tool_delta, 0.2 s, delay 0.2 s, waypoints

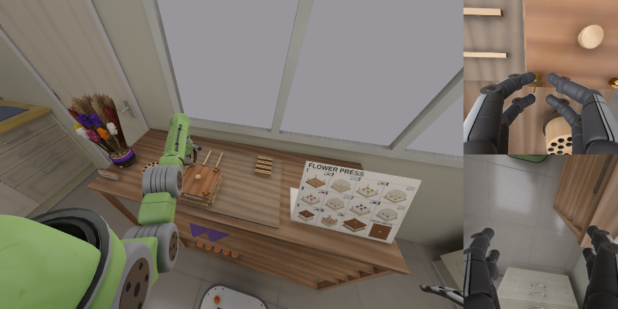R 585 598 -25, 0 100 0, 3 0 100, 126, tips 18 -74 147, 18 74 147, -18 74 147, -18 -74 147. L -230 628 580, 0 100 0, -25 0 -97, 16, tips 18 16 146, 18 -16 146, -18 -15 146, -18 16 146. Base. Camera 752, 0 70 71, 100 0 0

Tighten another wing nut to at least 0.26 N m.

R500500500500500500500i500500500m500500500r500500500 L500555494499500432501t500500500i500499500m500500500r500501500 B500500500
